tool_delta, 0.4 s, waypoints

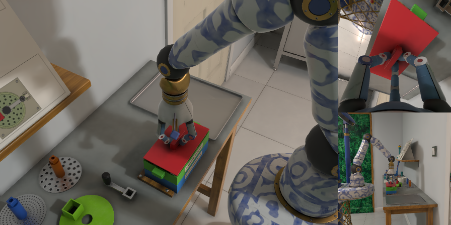R 14 647 530, 3 100 -2, -85 3 53, 16, tips 0 -18 147, 12 8 146, -13 8 146. Base. Camera 754, -1 72 70, 100 1 0

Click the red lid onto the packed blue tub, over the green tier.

R500499506500500500485t500504498i498497499m502498499 B500500500
